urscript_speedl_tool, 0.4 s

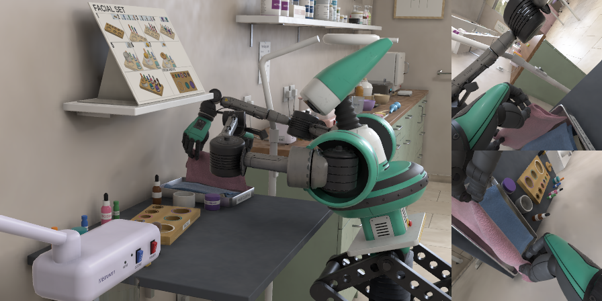R -97 436 2219, -15 92 37, -44 27 -86, 1, tips 16 36 125, 22 51 126, 3 51 126, -13 47 122, -28 49 109. L 62 421 2118, -15 92 36, -44 26 -86, 0, tips 15 -52 119, 21 -68 125, 4 -65 124, -13 -65 122, -28 -67 109. Base. Camera 1343, 0 18 98, 100 -2 0

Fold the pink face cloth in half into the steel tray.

speedl(in_tool([0.009, 0.036, 0.023, -0.05, 0.02, 0.02]), a=5) # right
rq_move(255) # right
set_thumb([0.000, 0.000, 0.000]) # right
set_index([0.000, 0.000, 0.000]) # right
set_middle([0.000, 0.000, 0.000]) # right
set_ring([0.000, 0.000, 0.000]) # right
set_little([0.000, 0.000, 0.000]) # right
speedl(in_tool([0.012, 0.042, 0.024, -0.06, 0.01, 0.02]), a=5) # left
rq_move(254) # left
set_thumb([0.000, 0.000, 0.000]) # left
set_index([0.000, 0.000, 0.000]) # left
set_middle([0.000, 0.000, 0.000]) # left
set_ring([0.000, 0.000, 0.000]) # left
set_little([0.000, 0.000, 0.000]) # left
set_base([0.000, 0.000, 0.000])
